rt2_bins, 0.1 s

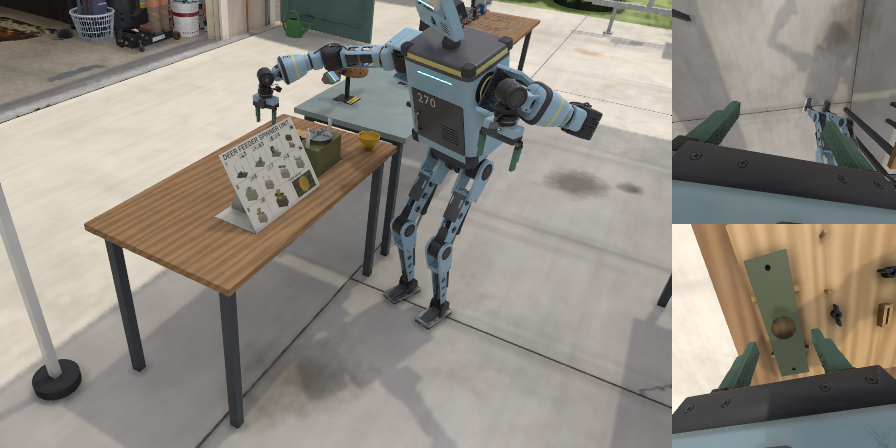R 431 -707 88, 0 -1 -100, -44 90 -1, 70. L 379 476 381, 0 0 -100, 0 -100 0, 110. Base. Camera 1758 1308 1134, -55 -62 -55, -77 64 5

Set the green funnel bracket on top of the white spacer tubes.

0 128 128 124 128 128 128 94 128 128 128 128 128 128 0 128 128 128
